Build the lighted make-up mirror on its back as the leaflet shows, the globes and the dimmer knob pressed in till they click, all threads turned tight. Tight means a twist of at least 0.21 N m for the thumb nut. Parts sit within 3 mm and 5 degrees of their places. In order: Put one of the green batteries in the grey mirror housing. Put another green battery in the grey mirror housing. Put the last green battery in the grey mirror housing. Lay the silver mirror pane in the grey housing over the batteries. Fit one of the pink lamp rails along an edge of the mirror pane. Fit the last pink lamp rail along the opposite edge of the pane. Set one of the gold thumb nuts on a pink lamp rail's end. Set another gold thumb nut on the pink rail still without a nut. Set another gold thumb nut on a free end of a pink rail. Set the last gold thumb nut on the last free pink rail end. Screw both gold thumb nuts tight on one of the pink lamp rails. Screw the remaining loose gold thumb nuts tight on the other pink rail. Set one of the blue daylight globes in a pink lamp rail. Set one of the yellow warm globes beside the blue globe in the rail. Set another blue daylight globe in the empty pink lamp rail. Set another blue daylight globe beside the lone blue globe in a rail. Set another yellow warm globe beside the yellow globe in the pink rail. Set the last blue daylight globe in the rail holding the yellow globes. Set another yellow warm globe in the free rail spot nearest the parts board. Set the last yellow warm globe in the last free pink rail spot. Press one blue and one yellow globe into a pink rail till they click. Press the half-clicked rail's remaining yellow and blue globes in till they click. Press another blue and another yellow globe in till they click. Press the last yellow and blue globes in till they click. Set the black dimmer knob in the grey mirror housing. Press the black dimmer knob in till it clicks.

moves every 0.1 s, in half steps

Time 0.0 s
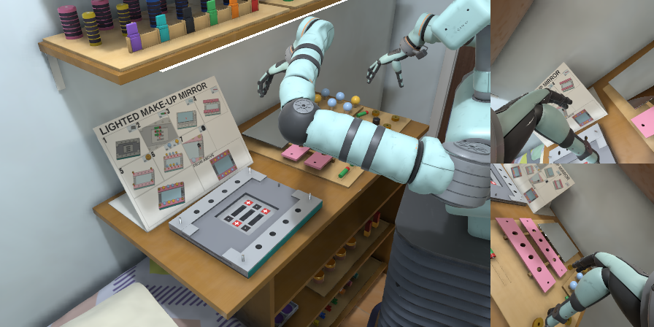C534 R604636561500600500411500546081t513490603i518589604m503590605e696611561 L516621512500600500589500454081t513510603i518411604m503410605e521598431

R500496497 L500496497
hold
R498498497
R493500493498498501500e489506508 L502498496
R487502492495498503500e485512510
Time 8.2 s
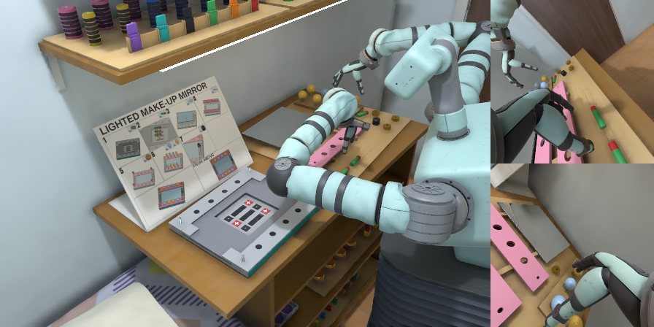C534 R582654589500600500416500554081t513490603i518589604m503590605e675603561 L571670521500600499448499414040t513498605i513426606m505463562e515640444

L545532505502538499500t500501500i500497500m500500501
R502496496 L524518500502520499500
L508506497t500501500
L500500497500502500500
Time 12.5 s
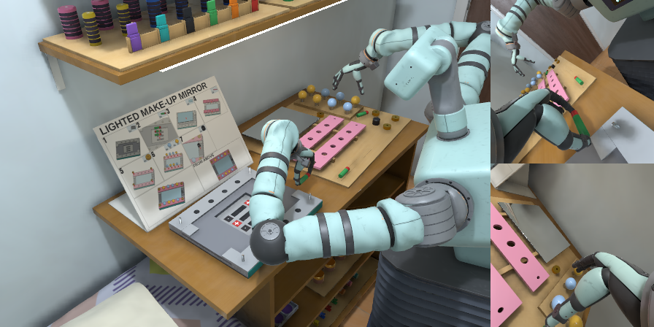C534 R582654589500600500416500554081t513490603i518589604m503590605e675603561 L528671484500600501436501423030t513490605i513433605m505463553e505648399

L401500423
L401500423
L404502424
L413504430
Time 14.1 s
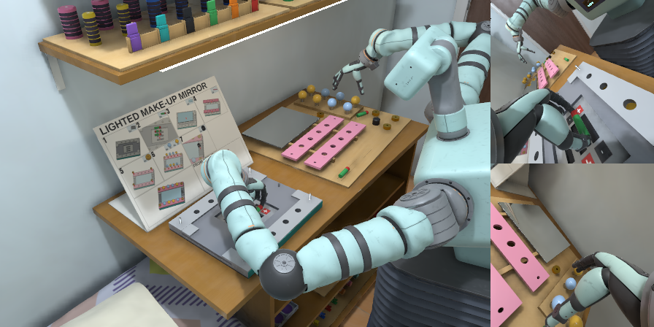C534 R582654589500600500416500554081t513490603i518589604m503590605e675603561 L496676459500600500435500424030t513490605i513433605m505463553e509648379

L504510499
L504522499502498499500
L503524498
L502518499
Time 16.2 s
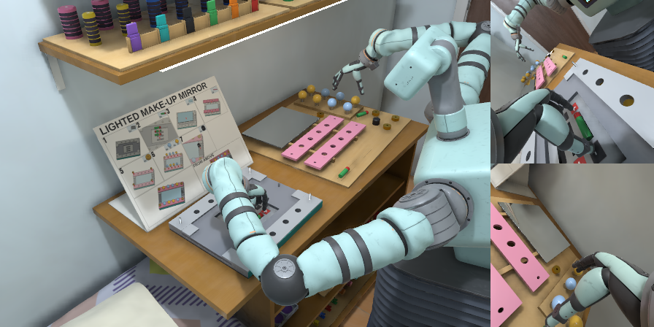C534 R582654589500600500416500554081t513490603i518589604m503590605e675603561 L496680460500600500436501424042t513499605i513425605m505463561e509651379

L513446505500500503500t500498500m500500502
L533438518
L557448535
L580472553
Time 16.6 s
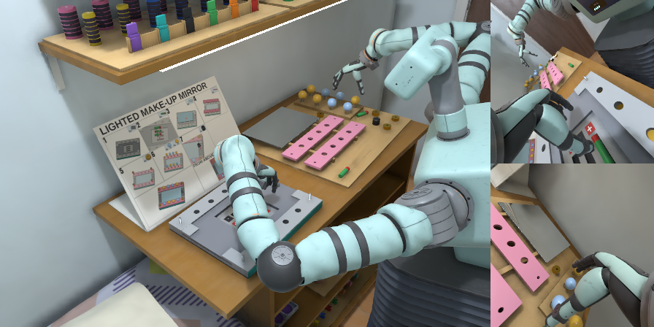C534 R582654589500600500416500554081t513490603i518589604m503590605e675603561 L505669466499600500436499423041t513498605i513425605m505463562e508645382

L595490565
L599494567500498497500
L599494567
L600494564
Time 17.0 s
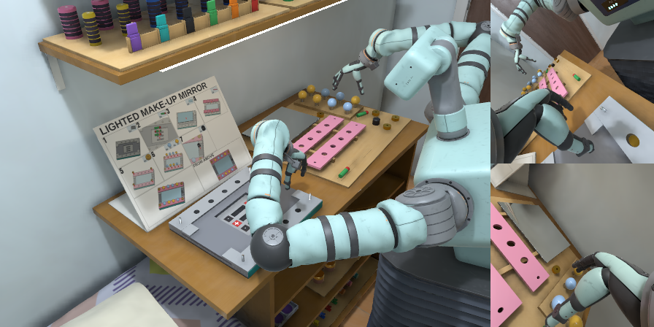C534 R582654589500600500416500554081t513490603i518589604m503590605e675603561 L527668481500600499436499423041t513498605i513425605m505463562e505645394

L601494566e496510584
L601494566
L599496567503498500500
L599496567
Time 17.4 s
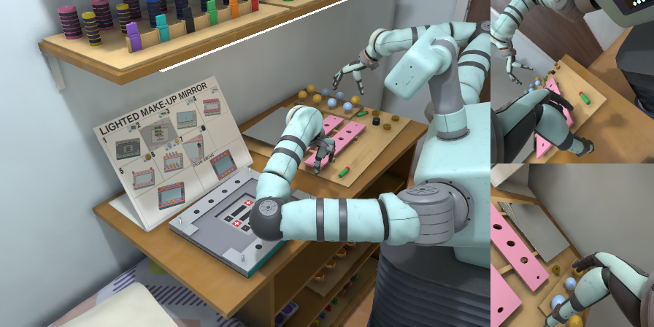C534 R582654589500600500416500554081t513490603i518589604m503590605e675603561 L549668496499600499437499422041t513498605i513425605m505463562e505645414

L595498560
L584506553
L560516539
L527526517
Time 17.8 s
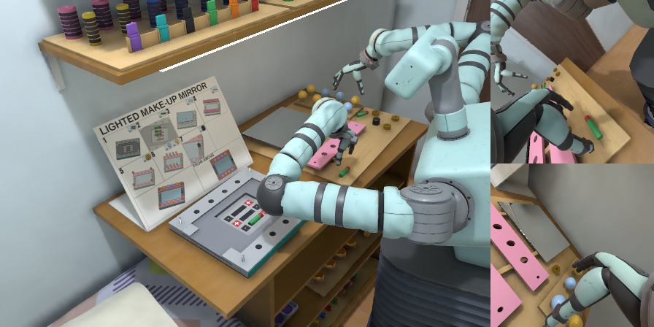C534 R582654589500600500416500554081t513490603i518589604m503590605e675603561 L564670507499600500437499422041t513498605i513425605m505463562e509643431

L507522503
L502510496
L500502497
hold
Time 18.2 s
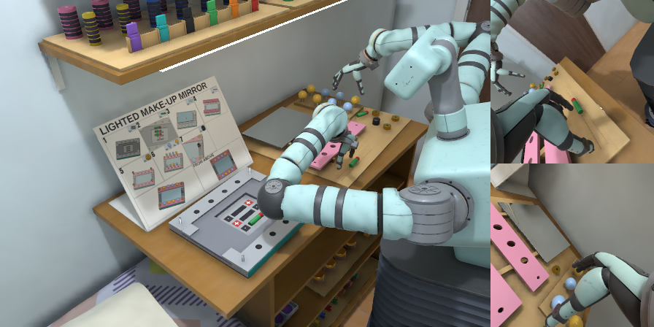C534 R582654589500600500416500554081t513490603i518589604m503590605e675603561 L564673507499600500437500422041t513498605i513425605m505463562e509646432

hold
hold
hold
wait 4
L507496503500476500500t500496500i500505500e501496504
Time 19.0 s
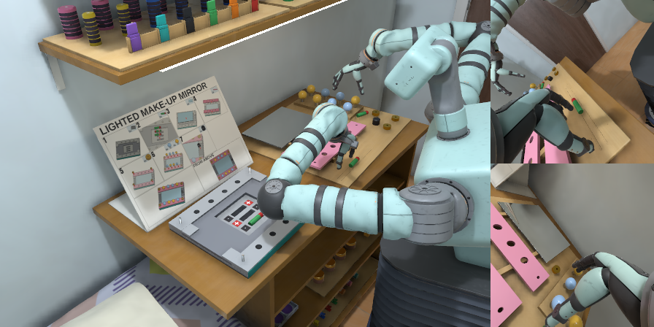C534 R582654589500600500416500554081t513490603i518589604m503590605e675603561 L564673507499600500439500421041t513497605i513425605m505463562e509646432

L513496511500450500500t500490500i500511500
L518494514500434500500t500490500i500512500
L520494518500426500500t500491500i500512500e512456533
L521494519502424499500t500492500i500505500
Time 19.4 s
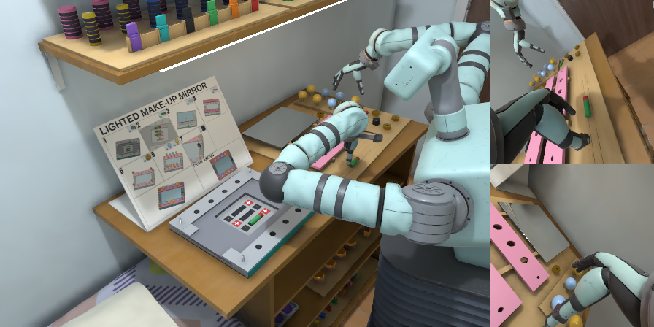C534 R582654589500600500416500554081t513490603i518589604m503590605e675603561 L568673512499600499486499401024t513487605i513438605m505463562e511639437

L520494520502422499500t500495500i500503500
L520494520502422499500t500498499i500505499m500500499
L521496519502422499500i500503500m500500501
L520496518500422500500t500499500i500501500m500500501
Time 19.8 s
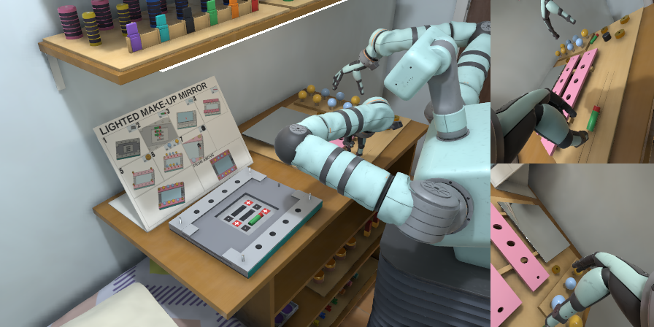C534 R582654589500600500416500554081t513490603i518589604m503590605e675603561 L572672517500600500545500410019t513484604i513442605m505464562e520622450

L517496517500426500500t500495500i500503500m500500499
L515500514503440500500t500499500i499500500m500500499
L511506509503456500500t500499500i500502500e552476534
L507506503500476500500t500499500i500499500m500500501
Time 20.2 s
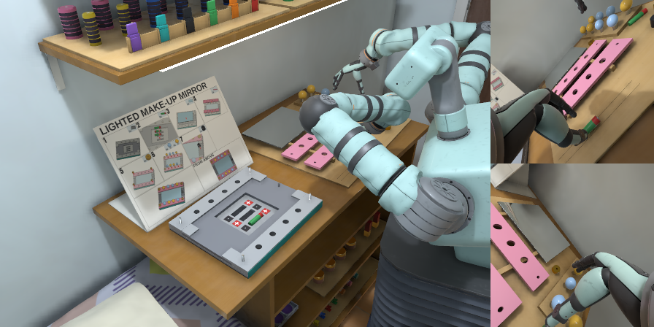C534 R582654589500600500416500554081t513490603i518589604m503590605e674603561 L575674520500600500577500436016t513482604i513443605m505464562e535610460

L503500500499492498500
hold
L502498496
L502498496
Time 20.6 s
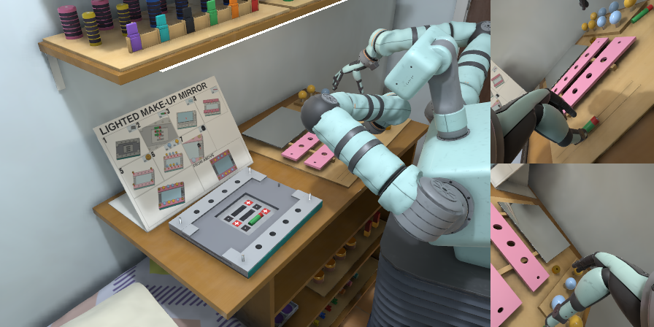C534 R582654589500600500416500554081t513490603i518589604m503590605e675603561 L575674520500600500578500437015t513480604i513442605m505464562e536610461

hold
hold
L500516497501498502500
L501534494e495536511
L502538496e490544510
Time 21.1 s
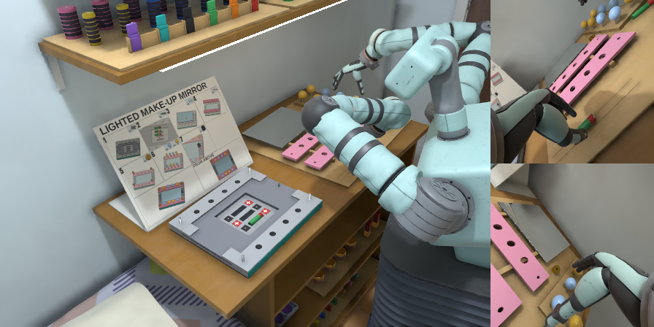C534 R582654589500600500416500554081t513490603i518589604m503590605e675603561 L575678520500600500578500438015t513480604i513442605m505464562e536613462

L500532497
L500516497
hold
L502498496
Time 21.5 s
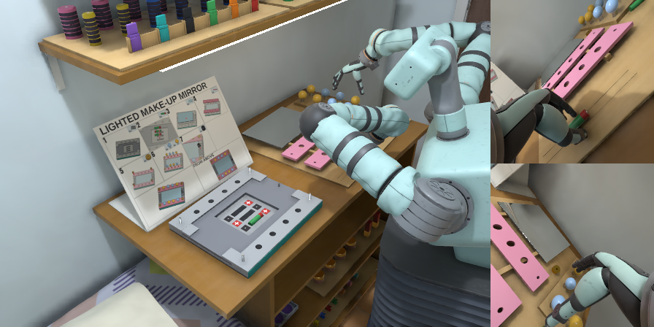C534 R582654589500600500416500554081t513490603i518589604m503590605e675603561 L575683520500600500578500438015t513480604i513442605m505464562e536616463

hold
Lt500498500i500502500
Lt500496500i500505500
hold
Lt500496500i500505500
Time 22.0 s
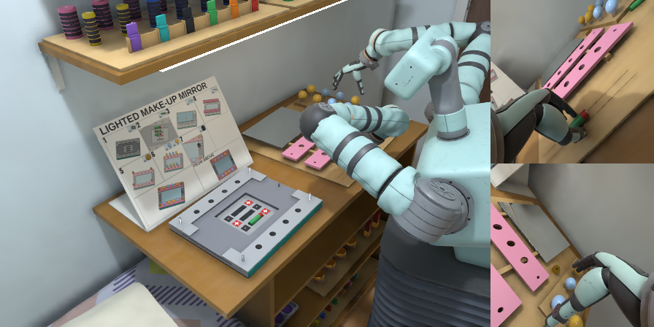C534 R582654589500600500416500554081t513490603i518589604m503590605e675603561 L575683520500600500578500438011t513477604i513444606m505464562e536616463

Lt499496500i500506500
Li500506500
Lt500496500
Lt501499500i501504499
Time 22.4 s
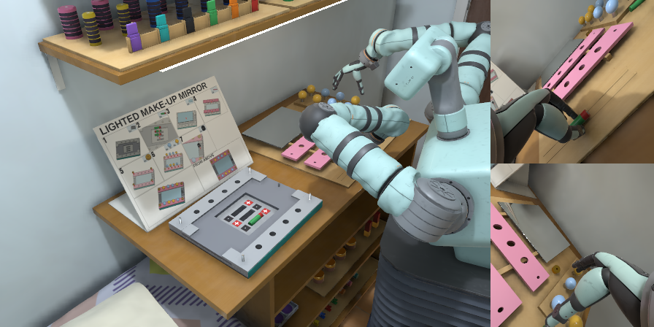C534 R582654589500600500416500554081t513490603i518589604m503590605e675603561 L575683520499600500578501438005t512474604i513448606m505464563e536616463

Lt501494499i502508498m500500498
Lt501492498i502511497m500500497
L502498499i501509497
L502494499t500492497i501509497m500500497
